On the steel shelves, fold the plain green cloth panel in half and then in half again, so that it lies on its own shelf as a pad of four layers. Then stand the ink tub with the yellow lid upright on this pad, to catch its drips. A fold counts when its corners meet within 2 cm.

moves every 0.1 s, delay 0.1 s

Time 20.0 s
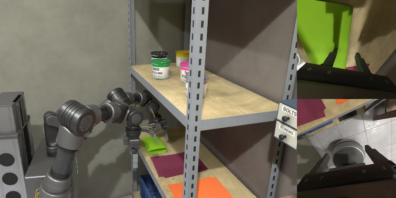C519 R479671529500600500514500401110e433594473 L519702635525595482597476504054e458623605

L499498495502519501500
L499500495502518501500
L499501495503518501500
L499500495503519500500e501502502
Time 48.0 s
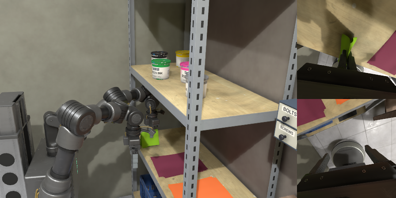C519 R479671529500600500514500401110e433594473 L501694634496600499547501412004e454619594

L481501498499480503500
L482500498499481503500
L482500497499481503500
L481500496499481503500
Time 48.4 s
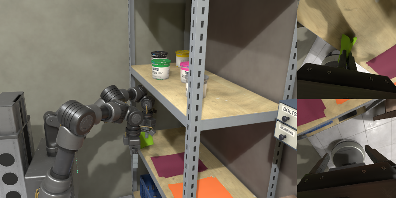C519 R479671529500600500514500401110e433594473 L493694633493600496570502429004e451616592

L481500497498481502500
L481500498498480502500
L481501498498480502500
L482500497498481502500
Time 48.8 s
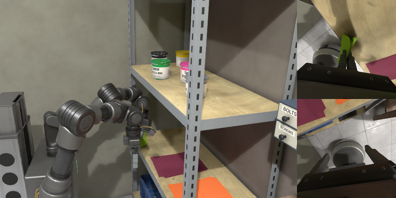C519 R479671529500600500514500401110e433594473 L485694632492599491588503452004e448613591

L482500497498481502500
L481500498497481502500
L481501498497480502500e488490503
L481501497498481501500
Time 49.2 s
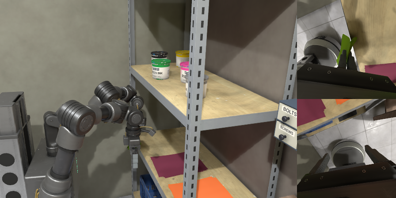C519 R479671529500600500514500401110e433594473 L477695631492599485598504478004e444610591

L481502497498481501500
L480504497498481501500
L479509497498480501500
L479515496499481500500
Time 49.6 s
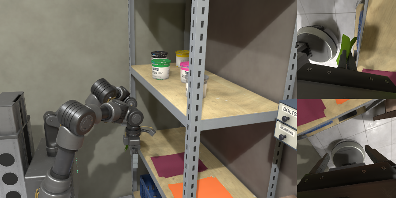C519 R479671529500600500514500401110e433594473 L469696630496598480600505507004e440607591

L482526496501485500500
L488534498504491500500
L504529502506496500500e515513491
L521516506507499500500e510509496
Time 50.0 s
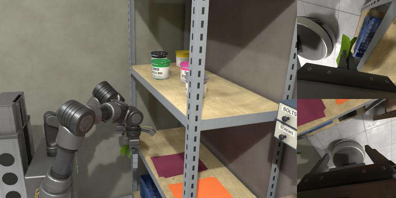C519 R479671529500600500514500401110e433594473 L462708629500598483597504525004e442609587

L532499509506500500500e506505499
L536489510505500500500e504503503
L539488512503500499500
L542493513502500499500
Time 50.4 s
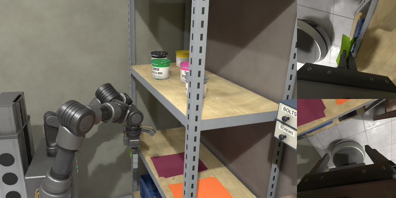C519 R479671529500600500514500401110e433594473 L476707633500600491597502526004e446612587

L544499513
L546501513502500499490
L546502514e520519522
L545501513501500499500e524526522
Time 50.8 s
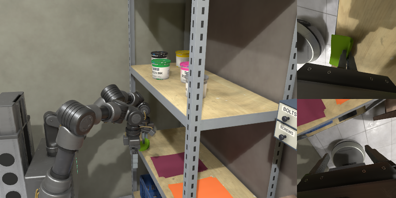C519 R479671529500600500514500401110e432594473 L495706638501600493597501526004e451616595

L544502513501500499500e522527526
L543503513501500499500
L534503510
L524503508
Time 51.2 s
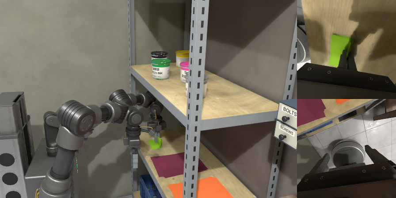C519 R479671529500600500514500401110e433594473 L513707643501600494597501526003e460626607

L513502504
hold
L501500500
hold
L500501500
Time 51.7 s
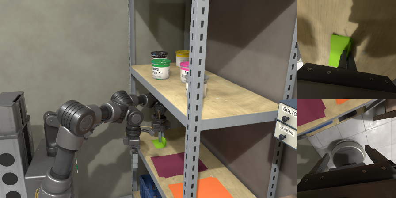C519 R479671529500600500514500401110e433594473 L518707644502600494597500526003e461630613

hold
hold
L502500500501500498510
L504500501502500495521e503500487
L506498502503500492500
